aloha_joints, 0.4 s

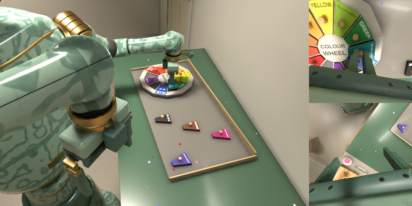R joints 126 17 -97 99 -96 106 -134, 411 -28 378, 0 0 -100, 0 100 0, 110. L joints -24 45 48 96 96 -124 -134, 216 629 72, -1 0 -100, 51 -86 0, 11. Torso joints 341. Base. Camera 616 -193 749, -39 63 -67, 86 51 -1
[-0.415, 0.777, 0.830, 1.668, 1.668, -2.168, -2.330, 0.10, 2.196, 0.302, -1.701, 1.733, -1.676, 1.845, -2.338, 1.00, 0.341, 0.000, 0.000, 0.000]

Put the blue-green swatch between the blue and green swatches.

[-0.397, 0.750, 0.810, 1.648, 1.615, -2.132, -2.364, 0.00, 2.196, 0.302, -1.701, 1.733, -1.676, 1.845, -2.338, 1.00, 0.341, 0.000, 0.000, 0.000]
